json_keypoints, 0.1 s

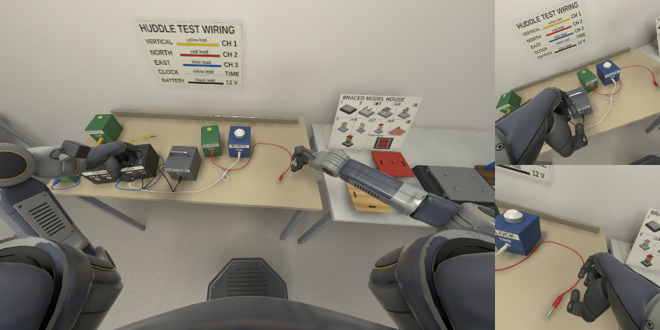R 532 -204 108, 9 39 -92, 97 -23 0, 13, tips 17 28 106, 17 67 108, 6 43 74, -10 40 66, -21 39 60. L 373 297 308, 0 -34 -94, -100 0 0, 9, tips 18 -30 106, 18 -64 108, 6 -43 74, -10 -40 66, -22 -39 60. Base. Camera 105 -2 699, 58 -1 -81, -2 -100 0
{"right": {"points": [521.2, -250.7, 218.1, 515.7, -200.6, 108.0, 547.4, -207.9, 107.9], "thumb": [17.4, 27.7, 105.9], "index": [17.2, 67.0, 107.5], "middle": [6.3, 43.3, 73.7], "ring": [-9.6, 40.4, 65.8], "little": [-21.4, 39.2, 59.8]}, "left": {"points": [372.9, 338.6, 420.5, 358.5, 297.4, 307.7, 387.4, 297.4, 307.8], "thumb": [17.8, -29.7, 106.2], "index": [17.5, -64.0, 108.2], "middle": [6.4, -43.3, 73.9], "ring": [-9.9, -40.4, 66.0], "little": [-21.5, -39.2, 59.5]}, "base": [0.0, 0.0, 0.000]}

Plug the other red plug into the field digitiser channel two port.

{"right": {"points": [534.0, -250.0, 208.4, 518.1, -202.0, 98.3, 550.6, -202.6, 98.2], "thumb": [17.3, 27.5, 105.9], "index": [17.0, 67.0, 107.4], "middle": [6.3, 43.3, 73.2], "ring": [-9.6, 40.4, 65.6], "little": [-21.2, 39.0, 59.1]}, "left": {"points": [373.0, 339.0, 420.3, 358.5, 297.7, 307.6, 387.4, 297.7, 307.6], "index": [17.4, -63.7, 108.1], "middle": [6.4, -43.8, 73.5], "ring": [-9.9, -40.0, 65.9], "little": [-21.2, -38.8, 58.9]}}
